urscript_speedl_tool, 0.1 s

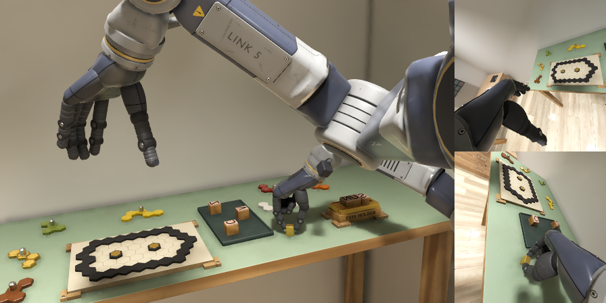R 124 433 872, 1 100 0, -95 1 30, 5, tips 15 32 124, 16 61 125, 6 44 73, -10 41 65, -21 39 59. L -152 142 520, 0 100 0, 83 0 -55, 96, tips 15 12 123, 21 -106 124, 4 -106 125, -13 -107 122, -28 -104 102. Base. Camera 1322, -1 27 96, 100 5 0

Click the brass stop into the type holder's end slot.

speedl(in_tool([-0.054, -0.059, -0.087, -0.02, -0.02, 0.35]), a=5) # right
rq_move(255) # right
set_thumb([0.000, 0.016, -0.006]) # right
set_index([0.006, -0.012, -0.003]) # right
set_middle([-0.005, 0.001, -0.013]) # right
set_ring([0.000, 0.001, -0.013]) # right
set_little([0.001, 0.010, -0.014]) # right
speedl(in_tool([0.000, 0.000, 0.000, 0.00, 0.00, 0.00]), a=5) # left
rq_move(0) # left
set_thumb([0.000, 0.000, 0.000]) # left
set_index([0.000, 0.000, 0.000]) # left
set_middle([0.000, 0.000, 0.000]) # left
set_ring([0.000, 0.000, 0.000]) # left
set_little([0.000, 0.000, 0.000]) # left
set_base([0.000, 0.000, 0.00])
